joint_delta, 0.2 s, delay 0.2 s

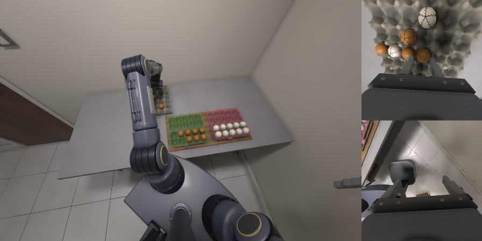R joints 19 -5 0 100 -19 79 -17, 326 -396 1156, 0 0 -100, 0 -100 0, 110. L joints 36 50 -5 62 -28 60 19, 457 592 882, -15 16 -98, 67 -71 -22, 44. Torso joints 568. Base. Head 35 58. Camera 29 40 1567, 43 30 -85, 57 -82 0

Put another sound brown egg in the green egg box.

L503526493495496479507500 B500500500 E500500
